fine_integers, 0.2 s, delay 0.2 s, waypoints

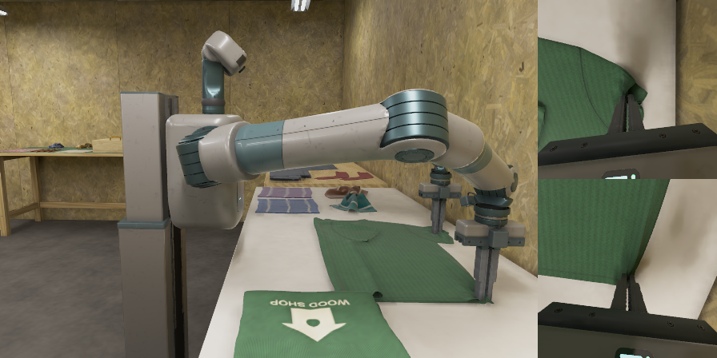R 695 -246 815, 0 0 -100, 100 0 0, 5. L 792 248 815, 0 0 -100, 100 0 0, 5. Base. Camera 226 -1074 1206, -2 99 -16, 100 2 0
69478,-24585,81486,-22191,-22213,19,484,79227,24801,81471,22195,22180,-25,525,0,0,0

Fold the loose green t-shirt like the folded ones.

69188,-24670,81378,-22206,-22202,39,0,79003,24860,81373,22272,22157,-164,25,27,0,0
